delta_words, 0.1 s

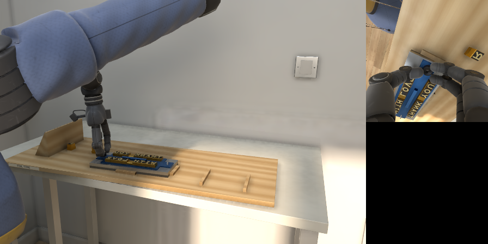R -280 398 1063, 11 99 -2, -10 3 99, 13, tips 0 -19 159, 15 16 158, -15 17 161. Base. Camera 447, 0 26 97, 100 -1 0

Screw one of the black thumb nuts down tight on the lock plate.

R right 1 down 1 near 1 tipnear 2 ccw 21 tipleft 1 open 5t500497500i500502500m500503500 B500500500
